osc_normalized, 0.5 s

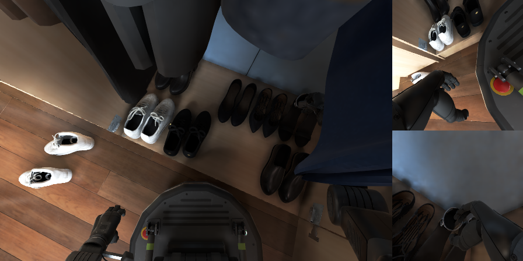R 604 -511 128, 9 -4 -99, 90 -43 10, 37, tips 15 21 124, 23 73 125, 6 73 125, -10 40 66, -22 39 60. L 113 287 170, -33 12 -94, -94 1 33, 63, tips 15 -8 124, 21 -86 125, 4 -86 125, -13 -86 122, -27 -88 110. Base. Head 0 46. Camera 313 -1 869, 23 0 -97, 0 -100 0

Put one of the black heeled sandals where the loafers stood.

[0.005, 0.023, -0.221, 0.000, 0.000, 0.000, 0.23, 0.000, 0.000, 0.000, 0.000, 0.000, 0.000, 0.000, 0.000, 0.000, 0.000, 0.000, 0.000, 0.000, 0.000, 0.000, 0.000, 0.000, 0.000, 0.000, 0.000, 0.000, -0.32, 0.000, 0.000, 0.000, 0.000, 0.000, 0.000, 0.000, 0.000, 0.000, 0.000, 0.000, 0.000, 0.000, 0.000, 0.000, 0.000, 0.000, 0.000, 0.000, 0.000]
